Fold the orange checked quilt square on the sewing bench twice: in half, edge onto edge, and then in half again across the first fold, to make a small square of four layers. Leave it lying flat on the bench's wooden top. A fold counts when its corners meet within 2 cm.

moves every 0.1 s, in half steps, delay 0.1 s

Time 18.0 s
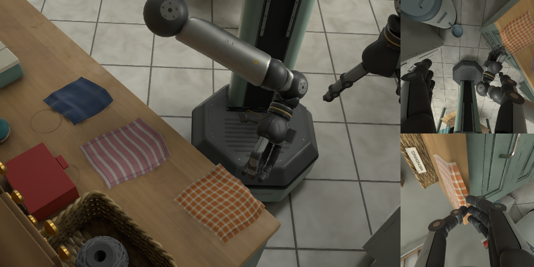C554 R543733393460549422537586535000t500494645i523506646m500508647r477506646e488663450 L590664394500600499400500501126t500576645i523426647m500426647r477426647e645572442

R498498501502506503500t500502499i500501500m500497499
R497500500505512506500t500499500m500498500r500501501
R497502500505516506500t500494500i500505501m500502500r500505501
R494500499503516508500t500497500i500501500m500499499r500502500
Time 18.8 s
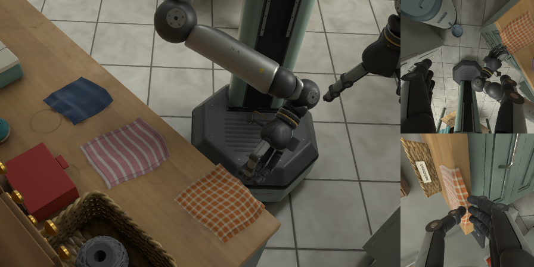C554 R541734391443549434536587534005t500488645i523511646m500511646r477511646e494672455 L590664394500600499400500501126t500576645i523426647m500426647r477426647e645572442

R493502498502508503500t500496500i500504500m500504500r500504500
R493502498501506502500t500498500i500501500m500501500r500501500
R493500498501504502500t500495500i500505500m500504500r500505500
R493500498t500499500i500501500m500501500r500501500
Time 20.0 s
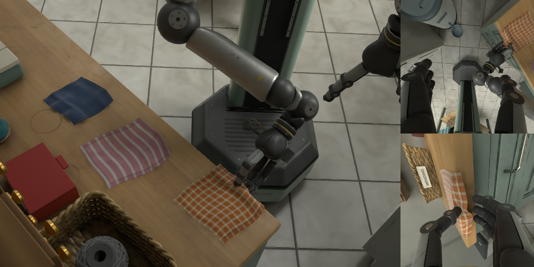C554 R535736387439549438536587534022t500479645i523519646m500519647r477519646e495672455 L590664395500600499400500501126t500576645i523426647m500426647r477426647e645572442

R488496491t500495500i500504500m500504500r500504500
R496494498t500499500i500501500m500501500r500501500
R497492500t500496500i500504501m500504500r500504500
R498492501t500499500r500502500
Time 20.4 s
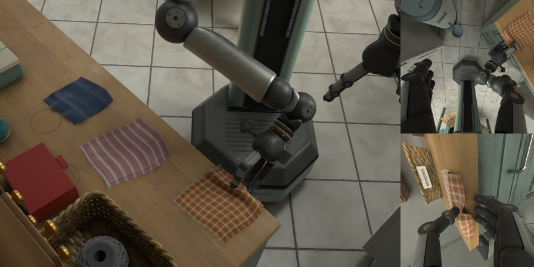C554 R534735386439549438536587534029t500476645i523523647m500523647r477522647e494672455 L590664395500600499400500501126t500576645i523426647m500426647r477426647e645572442

R501490502t500497500i500504500m500505500r500504500
R502490503t500501500i500501500m500499500r500499500
R504490505t500501500i500499500r500499500
R504490505m500499500r500499500
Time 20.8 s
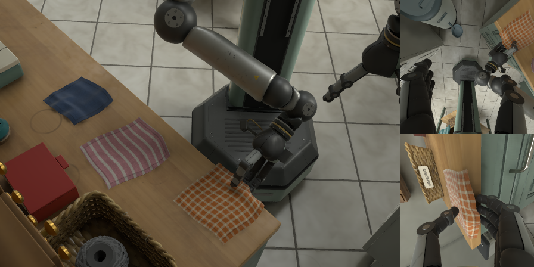C554 R534733386439549438536587534031t500475645i523525647m500524647r477523647e493672455 L589664394500600499400500501126t500576645i523426647m500426647r477426647e645572442

R504490505t500503500i500495500m500497500r500497500
R504490505t500504499i500498499m500498500r500498500
R504492505t500501500i500499500m500499500r500499500
R504492505t500503500i500497500m500497500r500497500
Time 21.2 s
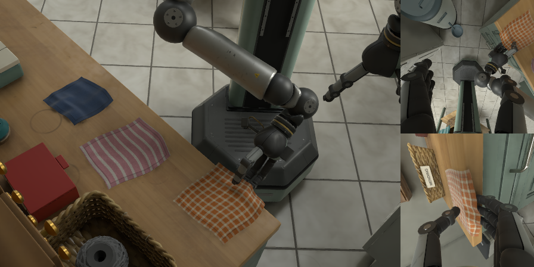C554 R535732387439549438536587534027t500478645i523523647m500522647r477521647e493672455 L590664394500600499400500501126t500576645i523426647m500426647r477426647e645572442

Rt500503500i500495500m500495500r500496500
R501496502i500498500m500499500r500499500
Rt500513496i500494498m500494498r500494498
Rt500501500i500498500m500498500r500499500
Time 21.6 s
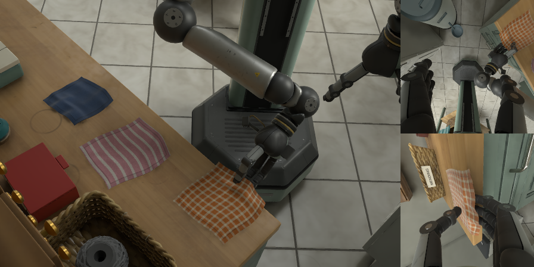C554 R535731387439549438536587534016t500484644i523518646m500518646r477517646e493672456 L590664394500600499400500501126t500576645i523426647m500426647r477426647e645572442

Rt500506498i500496499m500496499r500496499
Rt500496502i500501501m500501501r500501501
R500498503
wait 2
Rt500501500i500499500m500499500r500499500
R502500503t500503500i500495500m500496500r500496500
R502502503t500504500m500495500r500495500
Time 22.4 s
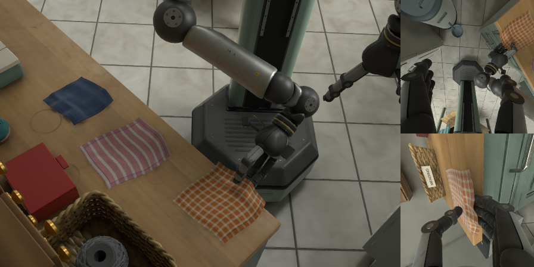C554 R535731387439549438536587534017t500482645i523517647m500517647r477517646e493672456 L590664394500600499400500501126t500576645i523426647m500426647r477426647e645572442

R502502503t500505500i500495500m500495500r500495500
R502502503t500505500i500495500m500495500r500495500
R504502505t500505500i500495500m500495500r500495500
R505500506t500505500i500495500m500495500r500495500
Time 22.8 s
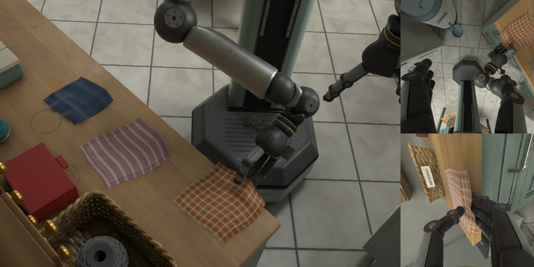C554 R536732387439549438536587534006t500487645i523511647m500511647r477511647e493672456 L590664394500600499400500501126t500576645i523426647m500426647r477426647e645572442

R507498510t500505500i500495500m500495500r500495500
R514498515t500505500i500495500m500495500r500495500
R516498518t500505500i500495500m500495500r500495500
R519498518t500506500i500494500m500493500r500495500
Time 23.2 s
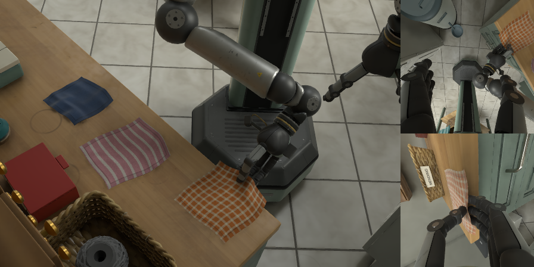C554 R538732390439549437536587534000t500491646i523505647m500508648r477505647e495673456 L590664394500600499400500501126t500576645i523426647m500426647r477426647e645572442

R520498520t500505499m500495499r500495500
R516498518t500507497i500498499m500494497r500498499
R512498513t500512495i500496498m500491496r500496498
R508496507t500514494i500496498m500489496r500496498
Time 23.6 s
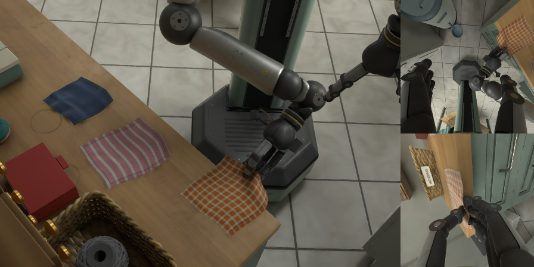C554 R541732393439549438536587534000t500491647i523501646m500508649r477501646e497674457 L590664394500600499400500501126t500576645i523426647m500426647r477426647e645572442

hold
R500498503
hold
hold
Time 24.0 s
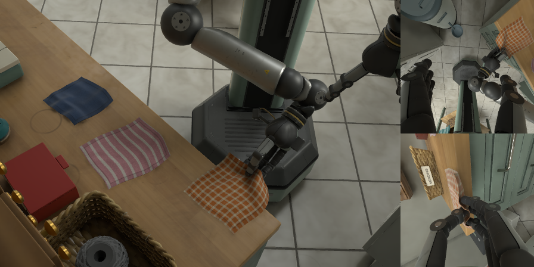C554 R542732393439549438536587534000t500494646i523498645m500510649r477497645e497675457 L590664394500600499400500501126t500576645i523426647m500426647r477426647e645572442

hold
R499480498508500491500
R498462497518500481500
R494458495522500476500
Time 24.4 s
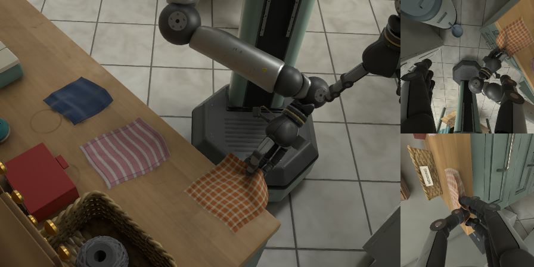C554 R542728393443557441542582540000t500494646i523497645m500510649r477497645e494677460 L590664394500600499400500501126t500576645i523426647m500426647r477426647e645572442

R491462494522500476500
R490464490521498477500
R488466487522498479500
R485468484522500479500
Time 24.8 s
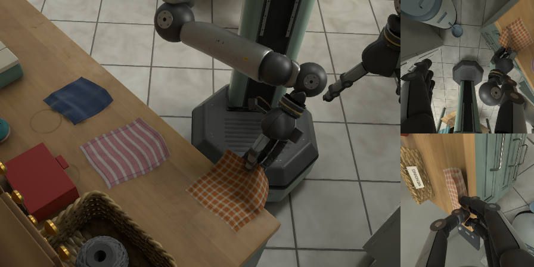C554 R539721390457578455556563554000t500494646i523497645m500510649r477497645e494685471 L589664395500600499400500501126t500576645i523426647m500426647r477426647e645572442

R484472485521500477500
R481472484521500477500
R481472484521500477500
R480472483522502479500
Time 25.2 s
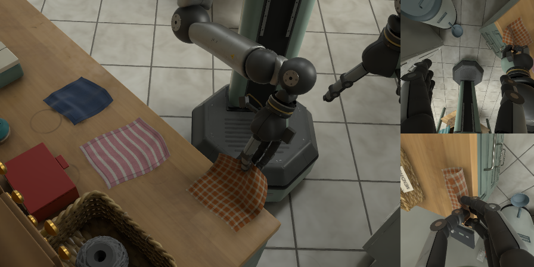C554 R535715387472591469566542563000t500494646i523497645m500510650r477497645e507692477 L590664395500600499400500501126t500576645i523426647m500426647r477426647e645572442

R477476479520502480500
R470484473521500477500
R463498467521500477500
R456514461518500481500
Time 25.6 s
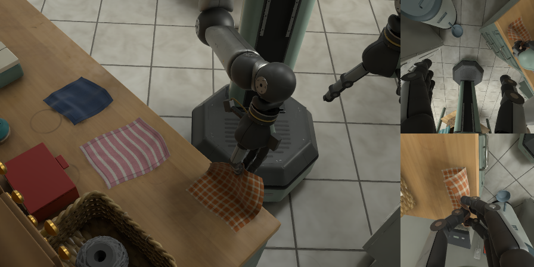C554 R529714381489598485571519568000t500494646i523497645m500510650r477497645e520691472 L590664394500600499400500501126t500576645i523426647m500426647r477426647e645572442

R452530456516500485500
R459540461510500490500
R466542471
R472536479
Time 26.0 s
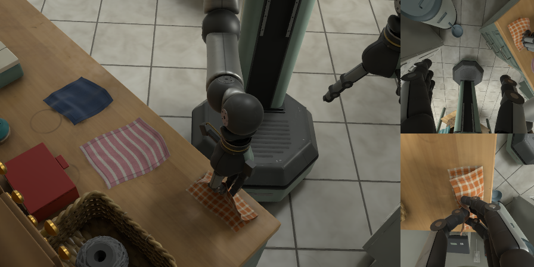C554 R520724373495599491572510569000t500494646i523497645m500511650r477497645e520686465 L590664394500600499400500501126t500576645i523426647m500426647r477426647e645572442

R478522481
R480514483
R482508486
hold
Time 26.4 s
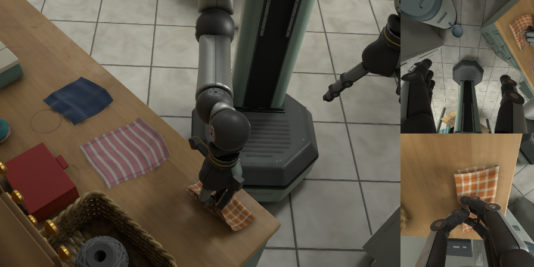C554 R516727369495599491572510569000t500494646i523497645m500511650r477497645e516683462 L590664394500600499400500501126t500576645i523426647m500426647r477426647e645572442

hold
R501498502
hold
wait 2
R505500506500498500500
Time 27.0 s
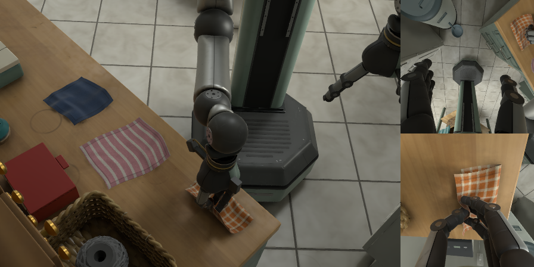C554 R516727369495599491572510569000t500494646i523497645m500511650r477497645e516683462 L590664394500600499400500501126t500576645i523426647m500426647r477426647e645572442

R510502513500496500500
R512502513500496500500
R511500512500496500500
hold
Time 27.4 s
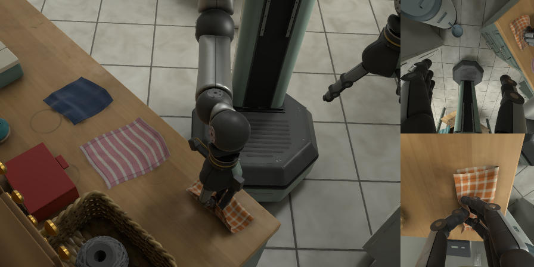C554 R518728371495599491570510571000t500494646i523497645m500511650r477497645e517685464 L590664395500600499400500501126t500576645i523426647m500426647r477426647e645572442

hold
hold
R511480512498498501500
R523460521
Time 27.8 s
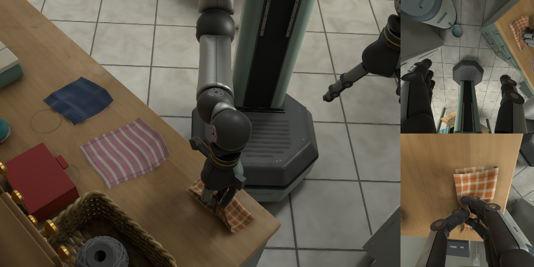C554 R519726372495599490569511571000t500494646i523497645m500511650r477497645e518685465 L589664394500600499400500501126t500576645i523426647m500426647r477426647e645572442

R533456528495496504500
R538460531492496506500
R539468533490496510500
R533476528490494510500
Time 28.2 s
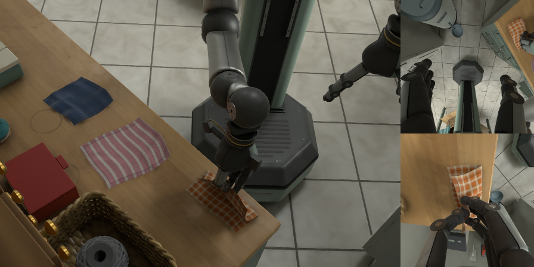C554 R528717378489598483566520573000t500494646i523497645m500511650r477497645e521689470 L590664395500600499400500501126t500576645i523426647m500426647r477426647e645572442

R509496506500494500500
R484514482511496492500
R474528472514498489500
R477534475508498491500
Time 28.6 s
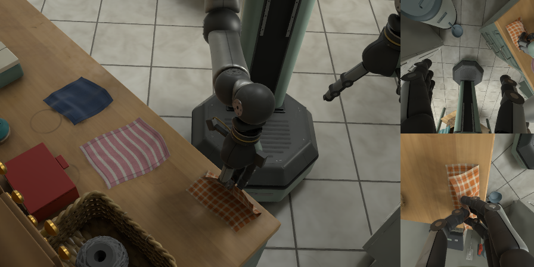C554 R525721375495599490565511575000t500494646i523497645m500511650r477497645e522687467 L590664394500600499400500501126t500576645i523426647m500426647r477426647e645572442

R480530483
R484524489500500500500
R488518494
R494514495
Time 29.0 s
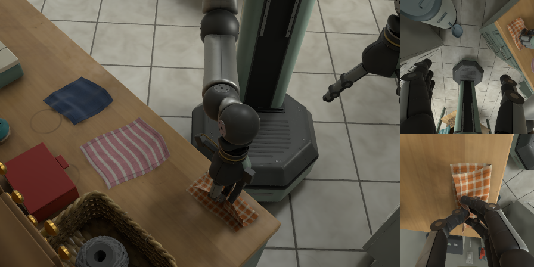C554 R522727372496599490565510576000t500494646i523497645m500511650r477497645e519685465 L590664395500600499400500501126t500576645i523426647m500426647r477426647e645572442

R496508498
hold
hold
hold
R500498500
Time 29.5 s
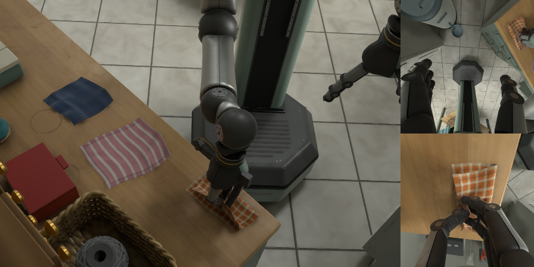C554 R521728372496599490565510576000t500494646i523497645m500511650r477497645e519685465 L590664395500600499400500501126t500576645i523426647m500426647r477426647e645572442

R498498497t500508496i500501500m500488495r500501500
R495496496t500502498i500506501m500493496r500506501
R495496496t500501499i500506502m500493497r500506502
R496494498t500497499i500508502m500496497r500508502
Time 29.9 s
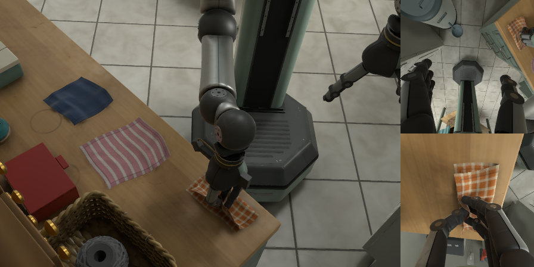C554 R520727370496599490565510576000t500494645i523502646m500510649r477502646e518685464 L590664394500600499400500501126t500576645i523426647m500426647r477426647e645572442

R497488500t500499499i500504501m500493497r500504501
R500480500t500496499i500506500m500497496r500506500
R500472500500500497500t500493499i500507500m500501497r500507500
R498468501499502488500t500488499i500510500m500506497r500510500
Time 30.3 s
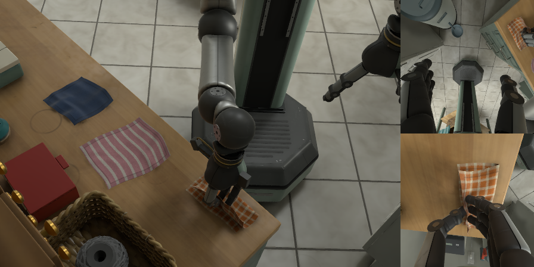C554 R520723370498599490565509575002t500488644i523509647m500508645r477509646e519684462 L590664394500600499400500501126t500576645i523426647m500426647r477426647e645572442

R498470501498504477500t500487499i500511500m500511499r500511500
R500480503497504470500t500491500i500509500m500511501r500510500
R501492504498504467500t500495501i500506500m500507502
R506500505498506467500
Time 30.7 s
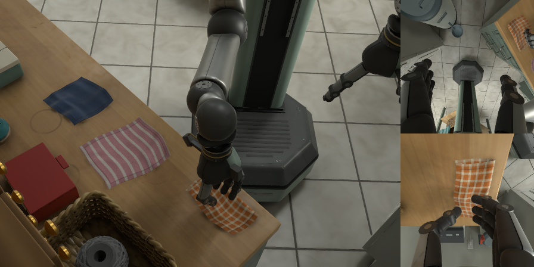C554 R520720370520597488568495573023t500478645i523519647m500519646r477519646e527682462 L590664394500600499400500501126t500576645i523426647m500426647r477426647e645572442

R509504506497506465500t500500501r500501500
R509506506498506467500
R509508506499504471500
R509508506499504478500
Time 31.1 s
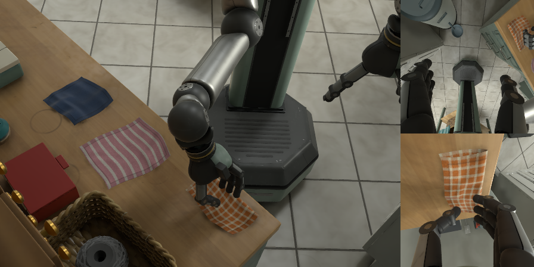C554 R523722371542590485568479570024t500478645i523520647m500520647r477520646e534680460 L590664394500600499400500501126t500576645i523426647m500426647r477426647e645572442

R506512505499502486500
R502518503
R500524503
R500524503
